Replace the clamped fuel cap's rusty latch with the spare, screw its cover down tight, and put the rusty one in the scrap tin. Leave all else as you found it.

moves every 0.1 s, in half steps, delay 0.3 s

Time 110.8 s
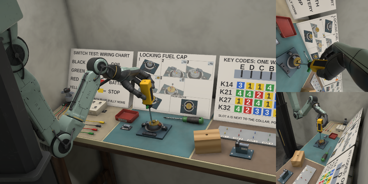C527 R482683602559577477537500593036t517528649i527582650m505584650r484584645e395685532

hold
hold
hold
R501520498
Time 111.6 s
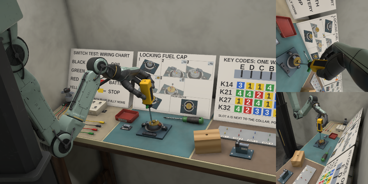C527 R482683602559577476537500593036t517528648i526582649m504583650r484584645e396685532

hold
R503520499
hold
hold
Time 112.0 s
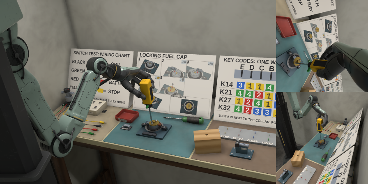C527 R482683602559577476537500593036t517528648i526582649m504583650r484584645e396685532

hold
hold
hold
hold
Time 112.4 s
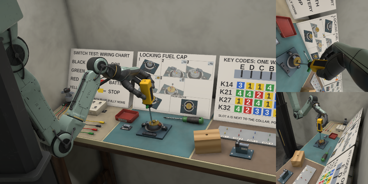C527 R482683602559577476537500593036t518528648i526582649m504583650r484584645e396685532

hold
hold
R501510498
R501500498
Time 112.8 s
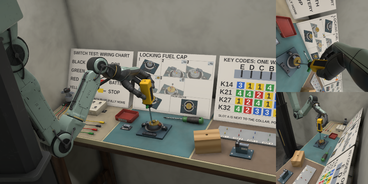C527 R482683602559577476537500593036t518528648i526582649m504583650r484584645e396685532

R503494499
R503490499
R500482500
R498478499t502536488r500496499
